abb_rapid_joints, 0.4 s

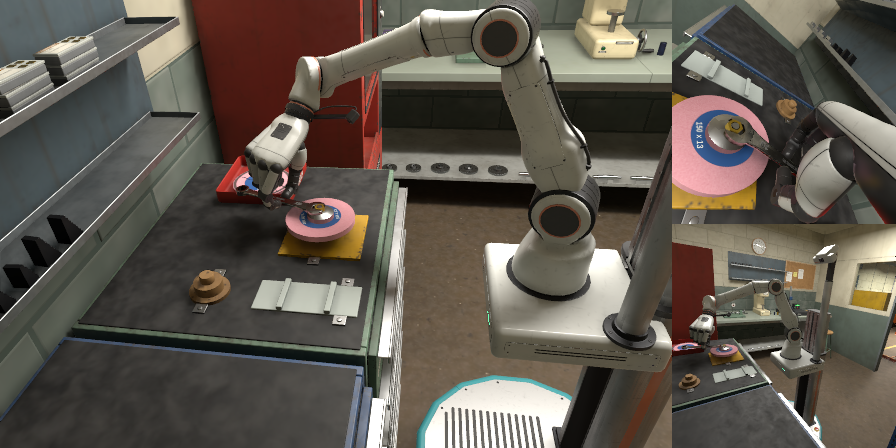R joints 18 20 94 28 79 -131, 649 -15 57, 15 10 -98, 37 92 15, 3, tips 23 50 153, 25 84 157, 9 64 89, -14 61 80, -29 55 75. Torso joints 578. Base. Camera 337 896 667, 17 -80 -57, -98 -17 -5
MoveAbsJ [18.3,19.7,93.7,27.6,79.3,-131.4], vmax, fine, tool0;
g_MoveTo 2.9;
Set_thumb [22.8,49.8,153.4];
Set_index [25.3,84.2,156.8];
Set_middle [8.9,63.8,89.4];
Set_ring [-14.1,60.8,80.2];
Set_little [-29.4,54.7,75.5];
Set_torso [578.0];
Set_base [0.0,0.0,0.0];

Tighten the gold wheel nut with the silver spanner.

MoveAbsJ [21.0,14.1,102.1,35.0,69.5,-125.6], vmax, fine, tool0;
g_MoveTo 0.0;
Set_thumb [26.3,65.0,146.7];
Set_index [28.4,67.8,148.0];
Set_middle [8.9,64.2,90.1];
Set_ring [-14.3,60.9,79.6];
Set_little [-28.8,55.5,75.6];
Set_base [-0.1,-0.1,0.0];
